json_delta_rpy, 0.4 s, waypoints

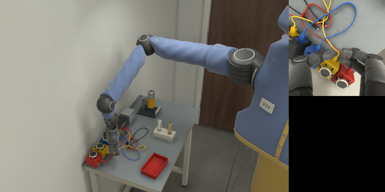R 516 -691 65, -10 -17 -98, 50 84 -20, 18, tips 0 -21 159, 15 20 160, -15 19 160. Base. Camera 1133 430 1243, -50 -67 -54, -79 61 -2

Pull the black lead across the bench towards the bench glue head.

{"arm": {"position": {"x": -8.8, "y": -3.4, "z": 4.7}, "rotation": {"roll": 0.6, "pitch": -0.6, "yaw": -0.5}, "thumb": {"thumb_x": 0.0, "thumb_y": 0.1, "thumb_z": 0.1}, "index": {"index_x": 0.0, "index_y": -0.2, "index_z": -0.1}, "middle": {"middle_x": 0.0, "middle_y": -0.2, "middle_z": 0.0}}, "base": {"forward": -0.1, "left": 0.0, "turn_left": -0.1}}
